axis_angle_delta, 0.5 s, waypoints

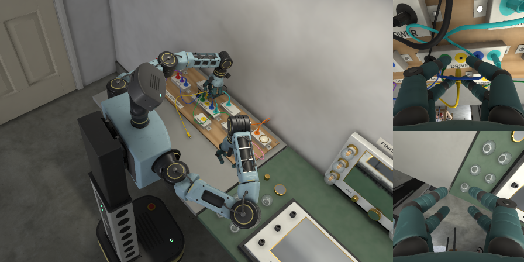R 317 -237 301, 0 0 -100, 58 -82 0, 31, tips 19 -24 131, 19 24 131, -19 24 131, -19 -24 131. L 573 246 95, -28 0 -96, 2 -100 0, 22, tips 19 19 131, 19 -19 131, -19 -11 129, -19 11 129. Base. Camera -298 -793 1500, 38 49 -79, 84 -54 7

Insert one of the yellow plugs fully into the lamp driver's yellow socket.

right position: 0.0 -0.1 0.0; rotation: 0.84 0.54 0.02 0.1; index: 0.0 0.0 0.0; middle: 0.0 0.0 0.0; ring: 0.0 0.0 0.0
left position: 0.7 -0.6 -2.4; rotation: -0.72 0.68 0.15 0.5; gripper: 2.2; thumb: 0.0 -0.1 0.0; index: 0.0 0.0 0.0; middle: 0.0 1.6 -0.7; ring: 0.0 -1.6 -0.7
base: 0.0 0.0 0.0
